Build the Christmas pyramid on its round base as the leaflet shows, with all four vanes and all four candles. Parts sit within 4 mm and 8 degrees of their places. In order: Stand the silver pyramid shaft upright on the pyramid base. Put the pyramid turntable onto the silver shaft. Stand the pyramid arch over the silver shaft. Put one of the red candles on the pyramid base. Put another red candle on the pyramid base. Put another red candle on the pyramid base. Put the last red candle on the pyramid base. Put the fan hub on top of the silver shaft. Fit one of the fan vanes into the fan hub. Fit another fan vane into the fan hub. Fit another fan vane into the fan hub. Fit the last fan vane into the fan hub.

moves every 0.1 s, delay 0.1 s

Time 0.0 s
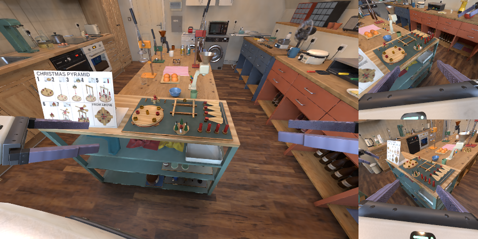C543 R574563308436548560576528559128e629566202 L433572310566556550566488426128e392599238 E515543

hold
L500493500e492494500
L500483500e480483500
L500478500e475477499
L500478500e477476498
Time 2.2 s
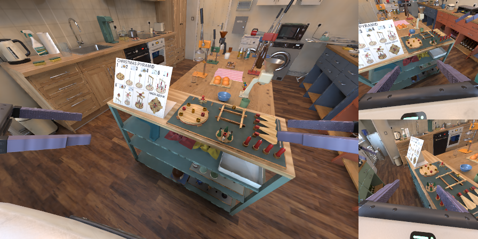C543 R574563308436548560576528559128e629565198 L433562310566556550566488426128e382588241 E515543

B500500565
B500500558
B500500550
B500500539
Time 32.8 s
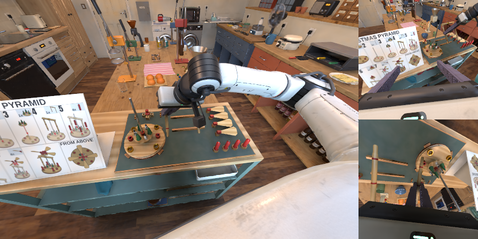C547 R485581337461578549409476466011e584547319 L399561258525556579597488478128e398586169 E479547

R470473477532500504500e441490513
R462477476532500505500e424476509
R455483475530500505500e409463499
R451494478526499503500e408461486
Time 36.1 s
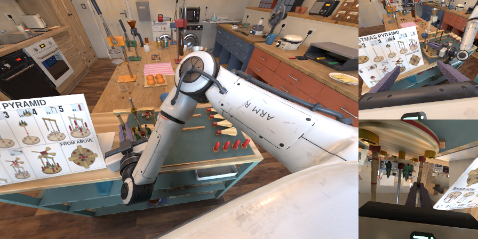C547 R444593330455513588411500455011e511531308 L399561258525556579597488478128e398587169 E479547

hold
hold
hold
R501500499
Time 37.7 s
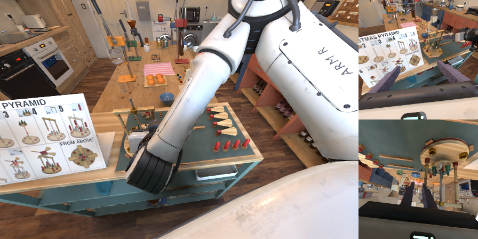C547 R485585328496555583400500496026e534506314 L399561258525556579597488478128e398587169 E479547

R540501502478521503500
R538501501478522505500
R536501500479521506500
R534502499480521508500
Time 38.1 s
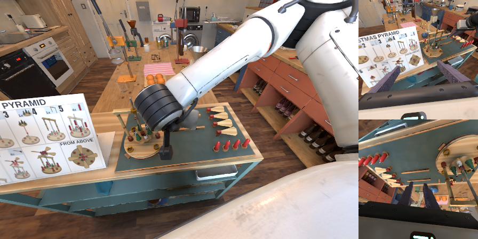C547 R504585329516580557404499529034e558506318 L399561258525556579597488478128e398587169 E479547

R533503499480521509500
R532503498481521511500
R531502498482521513500
R532502498483521514500
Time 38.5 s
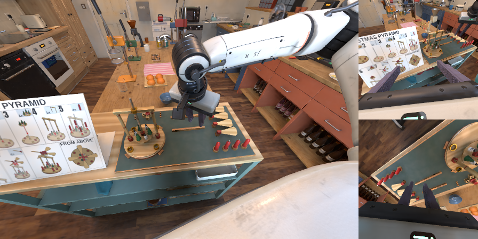C547 R518586328516596524418499558034e582513316 L399561258525556579597488478128e398587168 E479547

R532503498485520515500
R533504498486520516500
R535505498487521517500
R537505499489521518500
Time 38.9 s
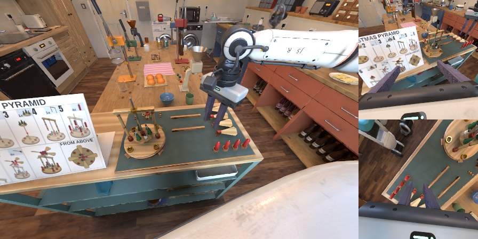C547 R533587327495600497441499581034e607523305 L399561258525556579597488478128e398587169 E479547

R542506499491520519500
R547509498492520519500
R549511497494518518500
R551513496495516516500e521524439
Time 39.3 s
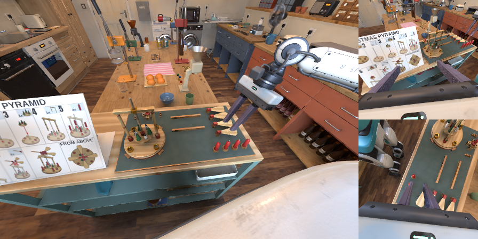C547 R551590326463592489470499595034e628535280 L399561258525556579597488478128e398587169 E479547

R551515495497511511500e512522451
R549516493499506506500e506516463
R538515493499503503500e503508475
R526512494e501504487
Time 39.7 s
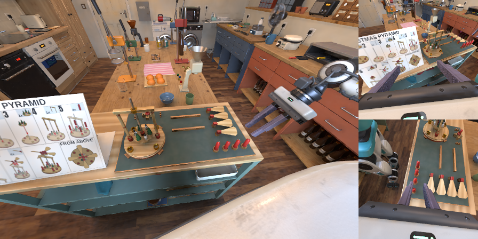C547 R574596324445583494487499599034e634544257 L399561258525556579597488478128e398586169 E479547

R514506497e501499493
R505502499e500500499
hold
hold
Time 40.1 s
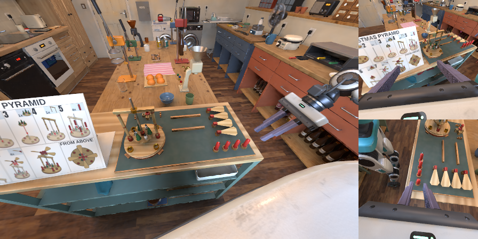C547 R581600322444583493488500599034e635545253 L399561258525556579597488478128e398587169 E479547

R494508500500500499500
R489515499
R488518499
R489518499
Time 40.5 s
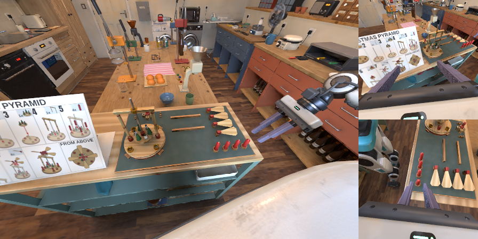C547 R579603322445583493488500599034e635545254 L399561258525556579597488478128e398587168 E479547

R490516499
R491513499
R492512499
R493510499500500500466
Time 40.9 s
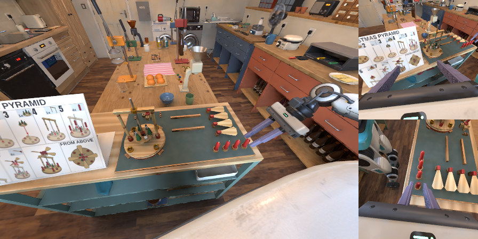C547 R574610322445583493488500599034e635544255 L399561258525556579597488478128e398587169 E479547

R496506499
hold
hold
hold
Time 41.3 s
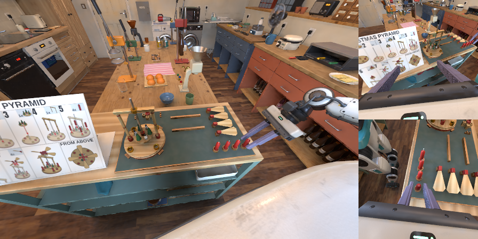C547 R572613321445583493488500599034e635544256 L399561258525556579597488478128e398587169 E479547

hold
R500498501
R500490501
R498482502
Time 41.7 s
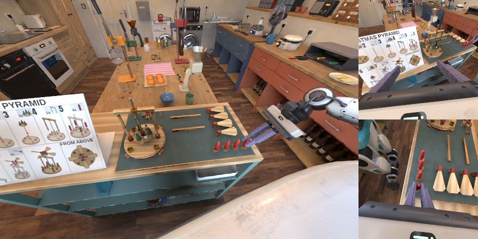C547 R572613321445583493488500599014e635544256 L399561258525556579597488478128e398587169 E479547

R492480509
R483480518500499500500
R472481528500498500500
R462482535500496500500
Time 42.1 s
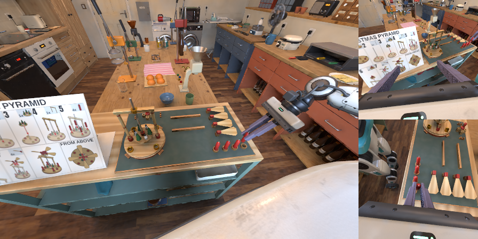C547 R568605326445583493487500599014e634542261 L399561258525556579597488478128e398587169 E479547

R456483535500495500500
R453485533501495500500
R451488529501494500500
R449490525500492501500e465482548
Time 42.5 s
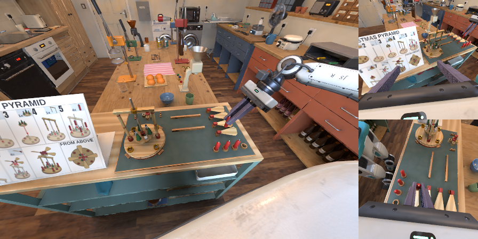C547 R550597341446583489480500598014e626535285 L399561258525557579597488478128e398587168 E479547

R447491522501492501500
R445492520501491500500
R444496515501490500500
R443498511501490500500
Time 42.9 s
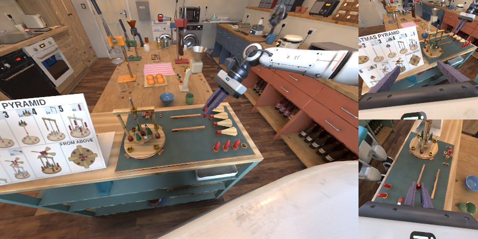C547 R526593351448583481467501594014e608528306 L399561258525557579597488478128e398587169 E479547

R442500507500491500500e449496528
R441501504500491501500e448498523
R442503501501492501500
R442505498501493500500
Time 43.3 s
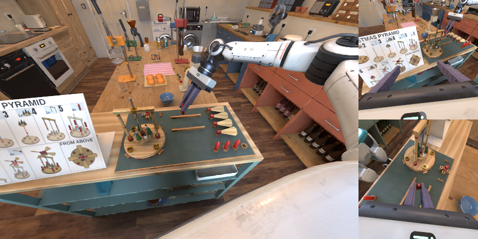C547 R500593355451583473453501588014e585526319 L399561258525557579597488478128e398586169 E479547

R442507494501493500500
R442508491500494501500
R443510488500496501500
R444511485501496500500e450507497
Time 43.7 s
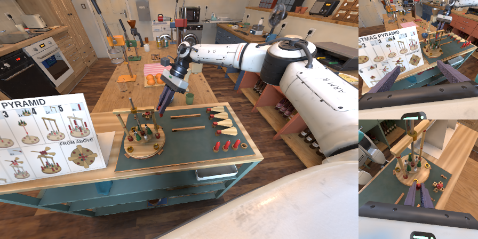C547 R474595352455583468443501582014e560530324 L399561258525557579597488478128e398586169 E479547

R447512483e454506494
R451513482e460507492
R462511484500500501500
R475508488
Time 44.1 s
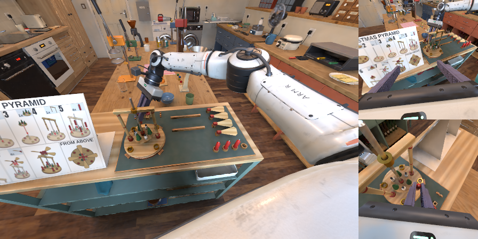C547 R450601345456584467440501580014e539534322 L399561258525557579597488478128e398586169 E479547

R488504494
hold
hold
hold
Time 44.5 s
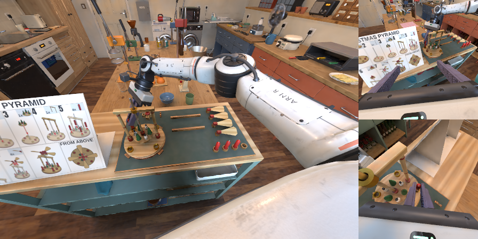C547 R443603342456583467440500580014e533536320 L399561258525557579597488478128e398586169 E479547

R500501500
R500503500
R500505500
R500505500
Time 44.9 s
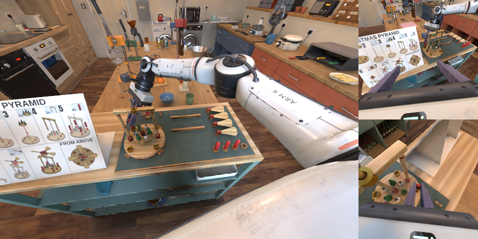C547 R443604342455583467440500580014e533536320 L399561258525556579597488478128e398586169 E479547

R500505500
R500506500
R500506500
R500506500
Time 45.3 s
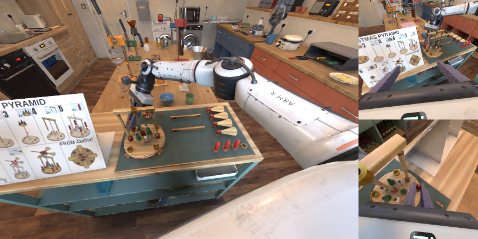C547 R443606342455583467440500580014e533537320 L399561258525556579597488478128e398586169 E479547

R500506500
R500506500
R500505500
hold
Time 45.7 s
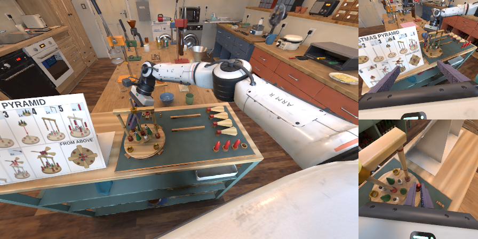C547 R443608342455583467440500580014e533539320 L399561258525556579597488478128e398586169 E479547

hold
R500500500
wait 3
R500500500500500500514
hold
hold
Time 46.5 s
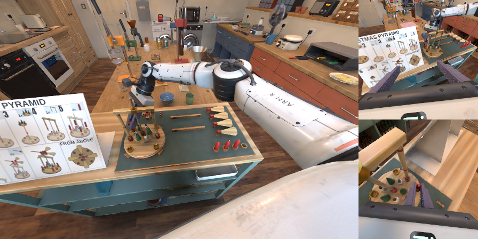C547 R443608342455583467440500580014e533538320 L399561258525556579597488478128e398586169 E479547

hold
hold
hold
R500500501
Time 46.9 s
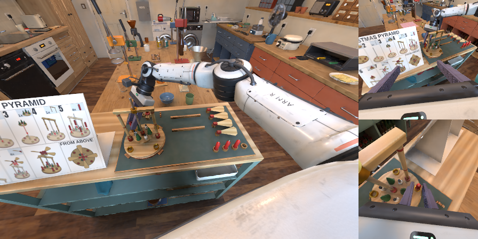C547 R443608342456583467440500580028e533538320 L399561258525556579597488478128e398586169 E479547

R504494503
R508487506
R513479509
R517474511500501500500
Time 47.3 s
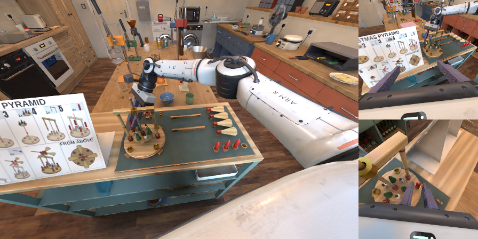C547 R446604344456583467440500580028e534537321 L399561258525556579597488478128e398586169 E479547

R527469512500503500500
R538467511500505500500
R547470508500507500500
R551475504499507500500
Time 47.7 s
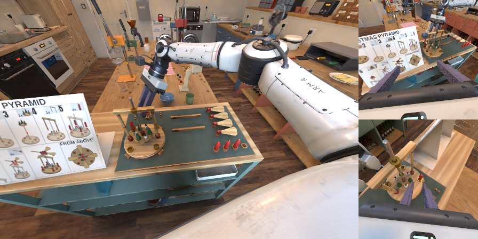C547 R460590349453583470445499584028e548529323 L399561258525556579597488478128e398586169 E479547

R554482500499508500500e559483495
R556487498499509500506e560484489
R557491495499510500500e561492484
R557495493499511499500e559496479
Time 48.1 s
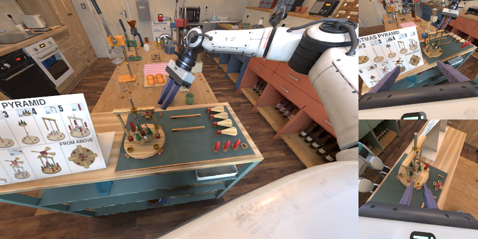C547 R484583349449583477457499590028e575521321 L399561258525556579597488478128e398587169 E479547

R556498492500512499500
R556500491500512499500
R556503489499513500500
R557506488499513500500
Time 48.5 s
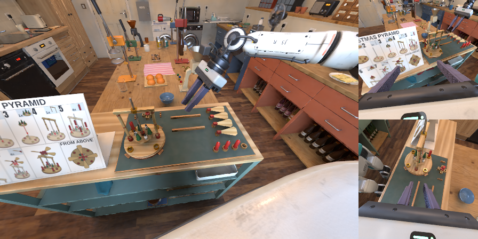C547 R509582345446583487476499597034e602521309 L399561258525556579597488478128e398587169 E479547

R556507487499512499500
R555509485499511499500
R554511483500511499500
R554512482500510499500
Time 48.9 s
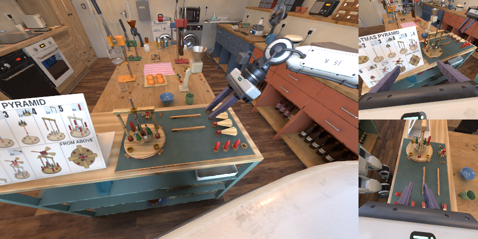C547 R534586338444583497495500600034e623530289 L399561258525556579597488478128e398587169 E479547

R553514480499509499500
R552517479499508499500e516533445
R549520476499506499500e510531446
R544521474499505500500e504527448
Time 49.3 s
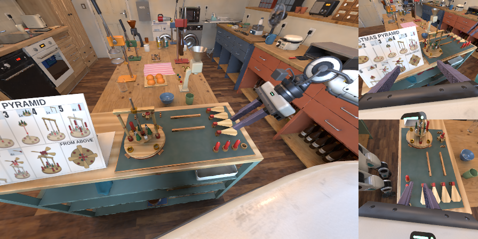C547 R557592329444583506509499600034e633544264 L399561258525556579597488478128e398587169 E479547

R533519478499504499500
R521514484500502499500
R511509490500501499500
hold
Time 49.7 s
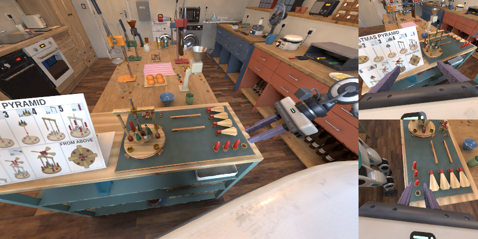C547 R570599320444583509514499599034e634553245 L399561258525556579597488478128e398586169 E479547

hold
hold
R495508501
R490515502
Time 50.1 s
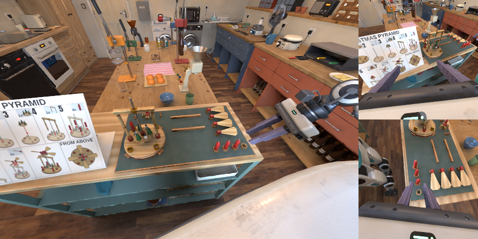C547 R570600319445583509515499599034e634553244 L399561258525556579597488478128e398586169 E479547

R488518502
R489517502500500500500
R490515501
R491514501e500500505
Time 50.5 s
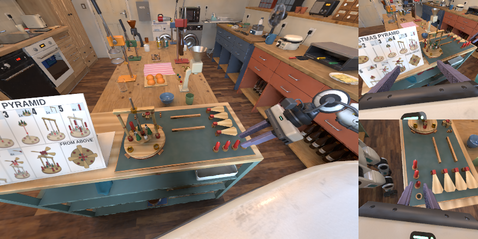C547 R565608320445583508514500599034e634552246 L399561258525556579597488478128e398586169 E479547

R492512501e499502506
R493510501500500500465
R496506500
hold
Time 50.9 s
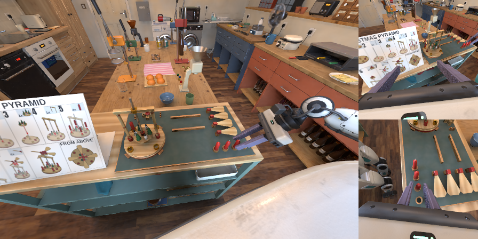C547 R561613320445583508514500599034e634552249 L399561258525556579597488478128e398587169 E479547

R500500500
hold
hold
R500498500
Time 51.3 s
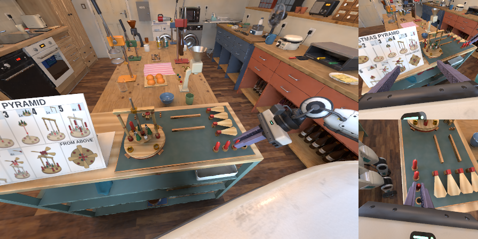C547 R561613320445583508514500599014e634551249 L399561258525556579597488478128e398587169 E479547

R500491500
R499483501
R495478509
R488477517
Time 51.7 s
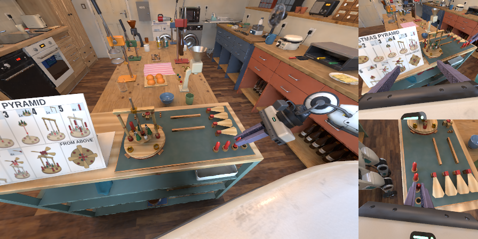C547 R561608321445583508514500599014e634551249 L399561258525556579597488478128e398587169 E479547

R476478526
R464480532
R455485531
R450489526
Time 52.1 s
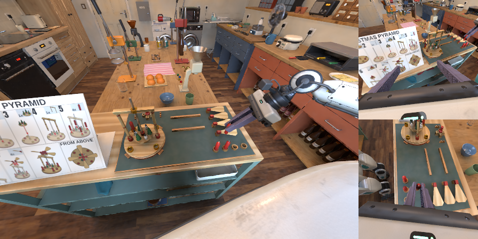C547 R548599333445583507514501599014e633543266 L399561258525556579597488478128e398587169 E479547

R447493521
R445496518e472472547
R444499515e468473544
R444500512e463477541
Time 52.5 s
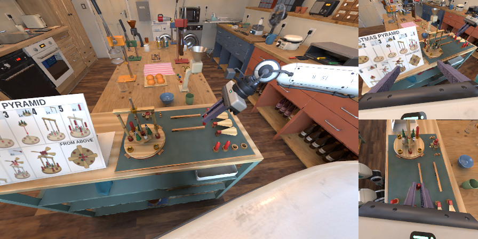C547 R524596342446584507514500599014e622530290 L399561258525557579597488478128e398587168 E479547

R443504508e460483538
R443505507e456486535
R443506505e452488532
R443508502e450492528
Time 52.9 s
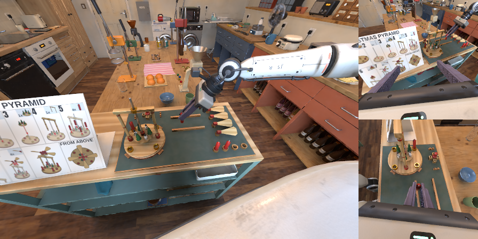C547 R499597346446584507514500599014e604521308 L399561258525557579597488478128e398586169 E479547

R445509500e451495523
R448510499e454498518
R460508499e463499512
R474507499e475501507
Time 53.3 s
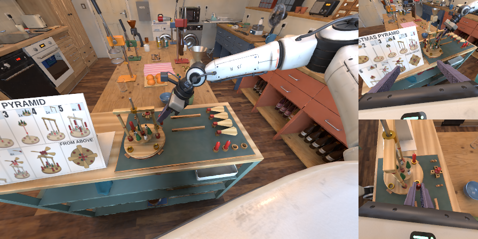C547 R475601346446584507514500599014e581519319 L399561258525557579597488478128e398586169 E479547

R488504500e488501503
R496501500e497501501
Re501500500
hold
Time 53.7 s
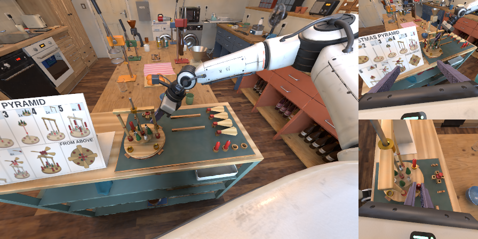C547 R470603346445583508514500599014e574519321 L399561258525556579597488478128e398586169 E479547

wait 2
R501501500
R501503501
R500504501
R500505500
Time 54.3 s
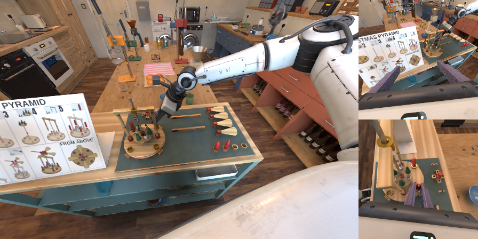C547 R470604346445583508514500599014e574519321 L399561258525556579597488478128e398587169 E479547

R500505500
R500505500
R500504500
R500504500
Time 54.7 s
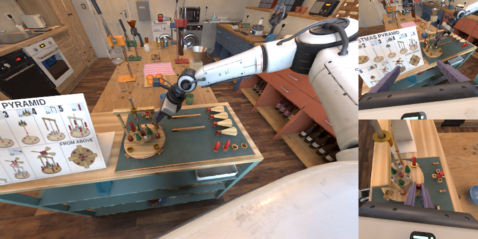C547 R470606346445583508514500599014e574520321 L399561258525556579597488478128e398586169 E479547

R500505500
R500506500
R500506500
R500506500
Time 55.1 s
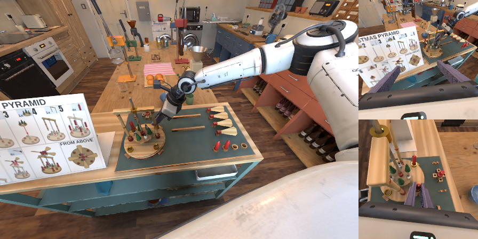C547 R470607346445583508514500599014e574521321 L399561258525556579597488478128e398587169 E479547

R500505500
R500504500
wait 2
R500500500
hold
